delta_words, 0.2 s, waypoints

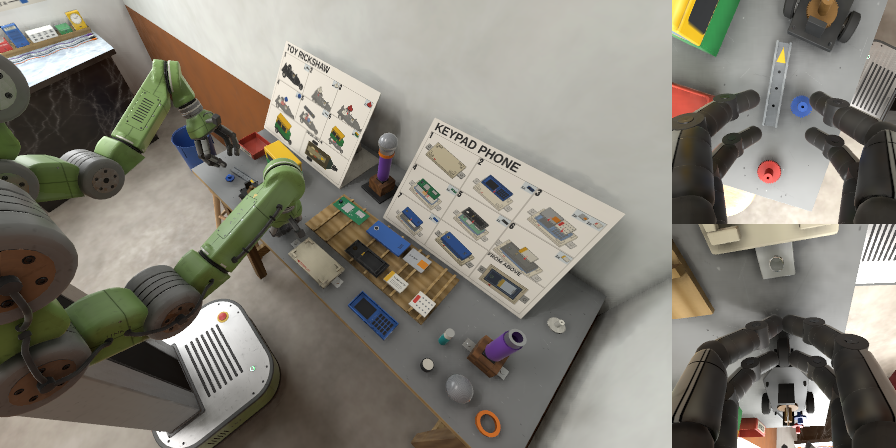R -160 696 506, -19 95 25, -79 0 -61, 0, tips 18 -7 146, 18 6 146, -18 11 146, -18 -13 147. L -348 645 730, 36 92 -19, -48 1 -88, 41, tips 18 29 146, 18 -29 147, -18 -29 146, -18 29 147. Base. Camera 721, -1 81 59, 100 1 0

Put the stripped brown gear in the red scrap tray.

R down 2 tipaway 0t500503499i500497498m500494498r500505498 L right 32 up 5 near 35 tipnear 1 cw 7 open 1t500501500i500499499m500500500r500500500 B500500500
